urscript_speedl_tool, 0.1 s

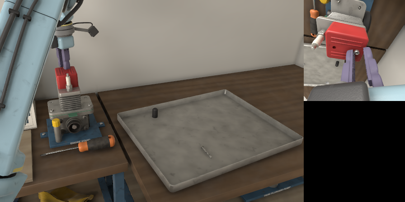R -239 300 757, 0 100 0, -73 0 69, 16. Base. Camera 507, 1 48 88, 100 -3 0

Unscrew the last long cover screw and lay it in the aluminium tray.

speedl(in_tool([0.015, -0.004, 0.010, 0.00, 0.04, 1.76]), a=5)
rq_move(202)
set_base([0.000, 0.000, 0.00])
